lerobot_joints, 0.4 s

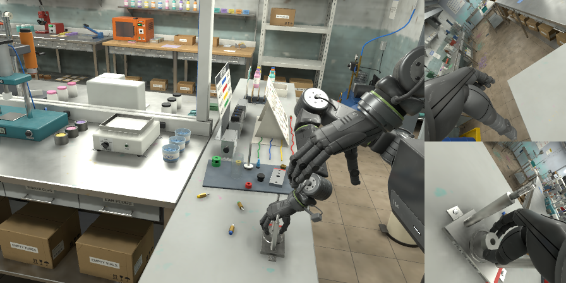R joints 113 23 -128 125 54 -71 108, 459 -83 40, 0 -16 -99, 100 1 0, 29, tips 13 19 105, 20 62 105, 5 61 105, -8 34 53, -18 33 47. L joints 165 46 -133 85 117 -80 26, 486 300 455, 0 0 -100, -100 0 0, 81, tips 13 10 103, 18 -89 104, 3 -90 105, -11 -90 102, -24 -88 86. Torso joints 684. Base. Camera 665 771 719, 0 -91 -41, -100 -3 5
{"right_j1.pos": 113.5, "right_j2.pos": 23.3, "right_j3.pos": -128.2, "right_j4.pos": 124.9, "right_j5.pos": 54.2, "right_j6.pos": -71.1, "right_j7.pos": 108.3, "right_grip.pos": 36, "right_thumb_x.pos": 12.6, "right_thumb_y.pos": 19.3, "right_thumb_z.pos": 104.7, "right_index_x.pos": 20.0, "right_index_y.pos": 61.5, "right_index_z.pos": 105.4, "right_middle_x.pos": 5.2, "right_middle_y.pos": 60.9, "right_middle_z.pos": 105.4, "right_ring_x.pos": -7.9, "right_ring_y.pos": 33.7, "right_ring_z.pos": 53.1, "right_little_x.pos": -17.9, "right_little_y.pos": 33.2, "right_little_z.pos": 47.3, "left_j1.pos": 165.3, "left_j2.pos": 46.2, "left_j3.pos": -133.2, "left_j4.pos": 84.7, "left_j5.pos": 117.0, "left_j6.pos": -80.1, "left_j7.pos": 26.2, "left_grip.pos": 100, "left_thumb_x.pos": 12.6, "left_thumb_y.pos": 10.4, "left_thumb_z.pos": 103.3, "left_index_x.pos": 17.7, "left_index_y.pos": -89.0, "left_index_z.pos": 104.3, "left_middle_x.pos": 3.3, "left_middle_y.pos": -89.5, "left_middle_z.pos": 105.2, "left_ring_x.pos": -10.5, "left_ring_y.pos": -90.1, "left_ring_z.pos": 102.1, "left_little_x.pos": -23.7, "left_little_y.pos": -87.9, "left_little_z.pos": 85.7, "t1.pos": 684.0, "forward.pos": 0.0, "left.pos": 0.0, "turn_left.pos": 0.0}

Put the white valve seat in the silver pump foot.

{"right_j1.pos": 112.5, "right_j2.pos": 23.0, "right_j3.pos": -128.5, "right_j4.pos": 124.8, "right_j5.pos": 53.2, "right_j6.pos": -71.2, "right_j7.pos": 109.0, "right_grip.pos": 18, "right_thumb_x.pos": 12.6, "right_thumb_y.pos": 22.9, "right_thumb_z.pos": 104.3, "right_index_x.pos": 19.8, "right_index_y.pos": 59.7, "right_index_z.pos": 105.2, "right_middle_x.pos": 5.2, "right_middle_y.pos": 59.1, "right_middle_z.pos": 104.9, "right_ring_x.pos": -8.0, "right_ring_y.pos": 33.8, "right_ring_z.pos": 53.6, "right_little_x.pos": -17.7, "right_little_y.pos": 32.9, "right_little_z.pos": 47.4, "left_j1.pos": 165.3, "left_j2.pos": 46.2, "left_j3.pos": -133.2, "left_j4.pos": 84.7, "left_j5.pos": 117.0, "left_j6.pos": -80.1, "left_j7.pos": 26.2, "left_grip.pos": 100, "left_thumb_x.pos": 12.6, "left_thumb_y.pos": 10.4, "left_thumb_z.pos": 103.3, "left_index_x.pos": 17.7, "left_index_y.pos": -89.0, "left_index_z.pos": 104.3, "left_middle_x.pos": 3.3, "left_middle_y.pos": -89.5, "left_middle_z.pos": 105.2, "left_ring_x.pos": -10.5, "left_ring_y.pos": -90.1, "left_ring_z.pos": 102.1, "left_little_x.pos": -23.7, "left_little_y.pos": -87.9, "left_little_z.pos": 85.7, "t1.pos": 684.0, "forward.pos": 0.1, "left.pos": -0.1, "turn_left.pos": 0.0}
